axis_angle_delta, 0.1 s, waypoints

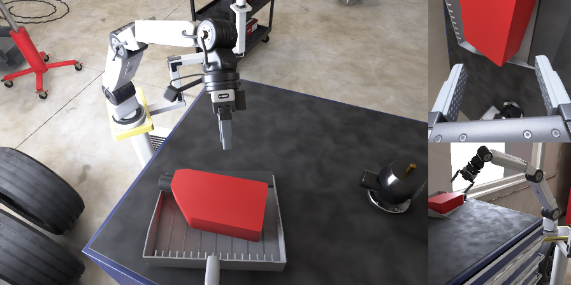R 673 204 1395, 61 -16 -78, -75 20 -63, 68. Camera 1009 81 1805, -62 18 -76, 34 94 -5

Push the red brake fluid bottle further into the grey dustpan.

position: -1.5 0.2 1.5; rotation: -0.51 0.85 -0.13 0.1
